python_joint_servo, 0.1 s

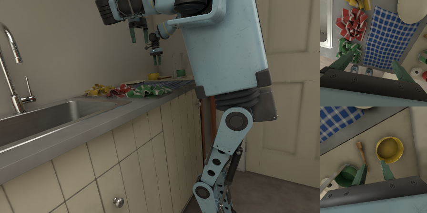R joints -57 143 35 51 131 -73 -75, 582 -467 1040, -1 0 -100, 96 -29 -1, 40. L joints 106 -1 -69 79 90 -112 80, 429 -56 1184, 0 0 -100, 0 -100 0, 110. Torso joints 501. Base. Camera -163 771 1064, 51 -82 -26, -86 -50 -12
right.servo_j([-0.987, 2.495, 0.619, 0.890, 2.285, -1.270, -1.300])
right.gripper.move(0.040)
left.servo_j([1.849, -0.012, -1.196, 1.374, 1.569, -1.950, 1.399])
left.gripper.move(0.110)
torso.move(0.501)
base.move(0.000, 0.000, 0.000)

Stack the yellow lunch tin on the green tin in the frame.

right.servo_j([-1.080, 2.527, 0.644, 0.807, 2.298, -1.242, -1.326])
left.servo_j([1.849, -0.012, -1.196, 1.374, 1.570, -1.950, 1.399])
